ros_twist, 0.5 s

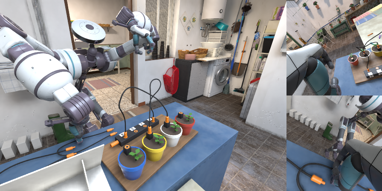R 619 -475 0, 0 -1 -100, -89 46 -1, 0, tips 24 48 134, 28 65 136, 9 54 87. L 717 -58 359, 18 0 -98, -98 0 -18, 16, tips 24 -32 133, 26 -84 136, 9 -54 93. Base. Camera 1166 -744 455, -51 76 -39, 83 56 0

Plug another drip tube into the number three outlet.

right_twist: {linear: {x: 0.001, y: 0.001, z: 0.086}, angular: {x: 0.00, y: 0.00, z: 0.00}}
right_gripper: {position: 0.000}
right_thumb: {thumb_x: 0.000, thumb_y: 0.000, thumb_z: 0.000}
right_index: {index_x: 0.000, index_y: 0.000, index_z: 0.000}
right_middle: {middle_x: 0.000, middle_y: 0.001, middle_z: -0.013}
left_twist: {linear: {x: 0.000, y: 0.000, z: 0.000}, angular: {x: 0.00, y: 0.00, z: 0.00}}
left_gripper: {position: 0.016}
left_thumb: {thumb_x: 0.000, thumb_y: 0.000, thumb_z: 0.000}
left_index: {index_x: 0.000, index_y: 0.000, index_z: 0.000}
left_middle: {middle_x: 0.000, middle_y: 0.000, middle_z: 0.000}
cmd_vel: {linear: {x: 0.000, y: 0.000}, angular: {z: 0.000}}
